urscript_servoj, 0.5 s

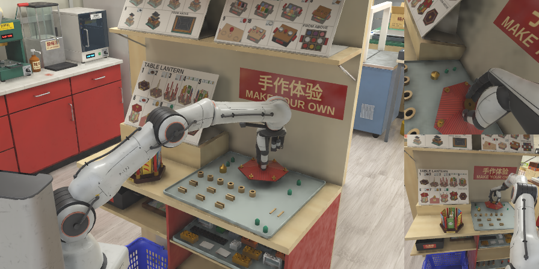R joints 46 52 48 14 73 -87, 686 -466 79, -1 1 -100, 99 17 -1, 29, tips 22 38 176, 33 88 177, 9 90 178, -14 58 84, -30 58 76. Torso joints 453. Base. Camera -814 -572 831, 90 21 -39, 22 -97 0
servoj([0.7973, 0.9014, 0.8388, 0.2383, 1.2778, -1.5200])
rq_move(200)
set_thumb([0.022, 0.038, 0.176])
set_index([0.033, 0.088, 0.177])
set_middle([0.009, 0.090, 0.178])
set_ring([-0.014, 0.058, 0.084])
set_little([-0.030, 0.058, 0.076])
set_torso([0.453])
set_base([0.000, 0.000, 0.0000])

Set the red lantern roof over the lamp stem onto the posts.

servoj([0.7906, 0.8639, 0.8734, 0.2355, 1.2839, -1.5206])
rq_move(228)
set_thumb([0.023, 0.056, 0.172])
set_index([0.032, 0.080, 0.175])
set_middle([0.009, 0.081, 0.175])
set_ring([-0.014, 0.061, 0.079])
set_little([-0.030, 0.059, 0.073])
set_base([0.000, 0.000, 0.0001])
